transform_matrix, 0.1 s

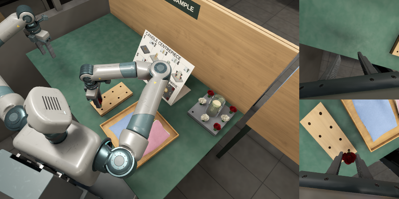R 367 84 111, 0 0 -100, -94 -34 0, 43. L 487 473 238, 0 0 -100, 0 -100 0, 61. Base. Camera -76 -408 1078, 50 20 -84, 39 -92 1
right matrix: 0.338 -0.941 -0.001 0.367 -0.941 -0.338 -0.001 0.084 0.000 0.001 -1.000 0.111; gripper: 0.043
left matrix: 1.000 0.002 0.000 0.487 0.002 -1.000 0.000 0.473 0.000 0.000 -1.000 0.238; gripper: 0.061
base: 0.000 0.000 0.000

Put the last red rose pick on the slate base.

right matrix: 0.338 -0.941 -0.002 0.367 -0.941 -0.338 -0.001 0.072 0.000 0.002 -1.000 0.142; gripper: 0.041
left matrix: 1.000 0.002 0.000 0.487 0.002 -1.000 0.001 0.473 0.000 -0.001 -1.000 0.238
